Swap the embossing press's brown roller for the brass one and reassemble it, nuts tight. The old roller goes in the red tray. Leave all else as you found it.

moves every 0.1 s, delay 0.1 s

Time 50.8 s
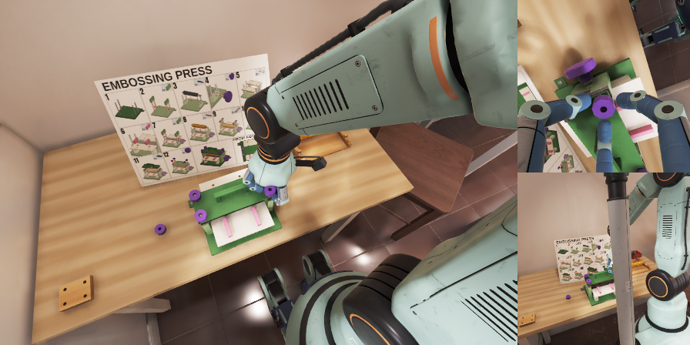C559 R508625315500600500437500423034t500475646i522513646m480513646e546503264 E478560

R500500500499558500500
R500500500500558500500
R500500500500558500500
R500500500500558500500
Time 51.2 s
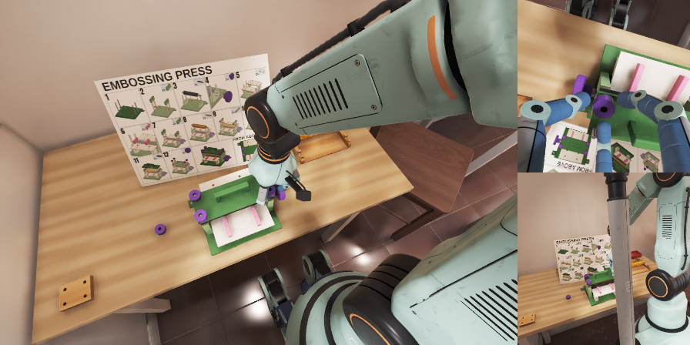C559 R508625315500600500400500500037t500474647i523513647m477513646e546503264 E478560

R500500500500558500500
R500500500500557500500
R500500500499557500500
R500500500500557500500
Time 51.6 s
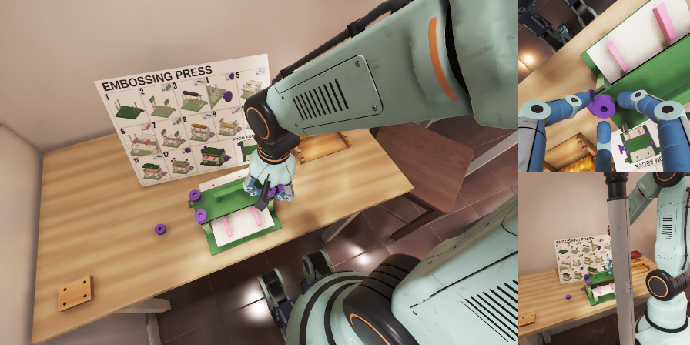C559 R508625315500600500436500577037t500474647i523513647m477513647e546503264 E478560

R500500501500559500500
R500500500500559500500
R500500500500557500500
R500500500500557500500
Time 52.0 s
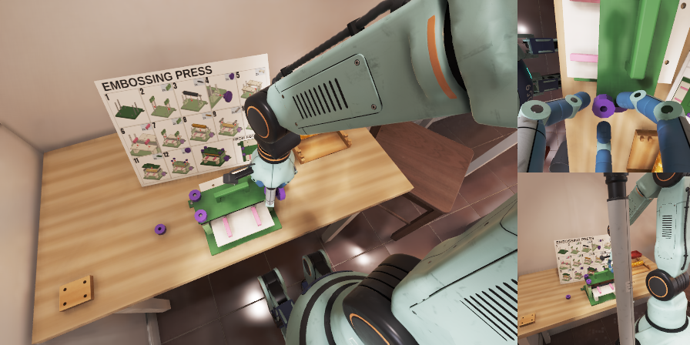C559 R508625315500600500519500598036t500474647i522513647m477513647e546503264 E478560

R500500500500558500500
R500500500500558500500
R500500500500559500500
R500502500500559500500
